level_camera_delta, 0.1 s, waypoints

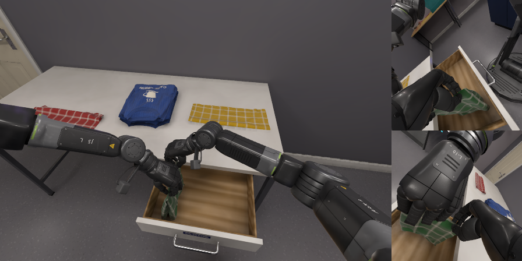R -77 584 395, -8 100 2, -97 -8 23, 0, tips 16 42 122, 21 58 125, 4 57 125, -13 53 122, -27 54 110. L -95 584 289, -7 100 1, -99 -7 13, 1, tips 16 -42 122, 21 -58 124, 4 -58 125, -13 -55 122, -28 -56 109. Base. Head -3 45. Camera 1486, 0 71 71, 100 0 0

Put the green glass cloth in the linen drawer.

R514507497501500504500t500510496i500491497m500495498r500500499l500501500 L515507497501500504499t500492497i500506498m500502499r500500500l500499500 B500500500 E501502
